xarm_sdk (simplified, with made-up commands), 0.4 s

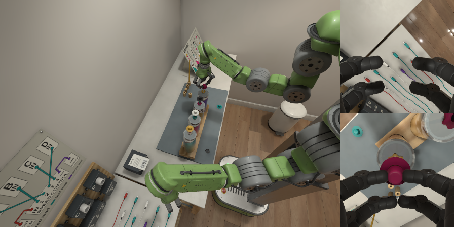R 507 -266 292, 0 0 -100, 60 80 0, 15, tips 19 -17 130, 18 13 130, -18 8 128, -18 -8 128. L 486 406 305, 0 0 -100, -71 71 0, 35, tips 18 25 130, 18 -25 130, -18 -25 130, -18 25 130. Base. Camera 388 485 1022, 27 -53 -81, -93 -34 -8
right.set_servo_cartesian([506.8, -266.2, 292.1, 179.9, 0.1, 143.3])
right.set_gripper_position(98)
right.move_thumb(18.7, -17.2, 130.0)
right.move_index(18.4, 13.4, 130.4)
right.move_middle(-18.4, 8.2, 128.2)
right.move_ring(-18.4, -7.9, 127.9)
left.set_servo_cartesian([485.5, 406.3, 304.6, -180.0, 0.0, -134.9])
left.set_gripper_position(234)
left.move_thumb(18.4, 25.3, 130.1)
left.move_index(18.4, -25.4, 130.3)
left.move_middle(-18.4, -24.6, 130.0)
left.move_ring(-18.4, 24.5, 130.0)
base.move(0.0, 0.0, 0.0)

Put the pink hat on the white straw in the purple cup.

right.set_servo_cartesian([507.2, -265.9, 291.6, 179.9, 0.1, 143.3])
right.set_gripper_position(112)
right.move_thumb(18.8, -18.8, 130.0)
right.move_index(18.4, 15.1, 130.6)
right.move_middle(-18.4, 9.7, 128.2)
right.move_ring(-18.4, -9.4, 127.9)
left.set_servo_cartesian([485.7, 406.3, 304.5, -180.0, 0.0, -134.9])
left.move_thumb(18.4, 25.2, 130.1)
left.move_index(18.4, -25.5, 130.2)
left.move_middle(-18.4, -24.9, 130.2)
left.move_ring(-18.4, 24.8, 130.1)
base.move(0.0, 0.1, 0.0)
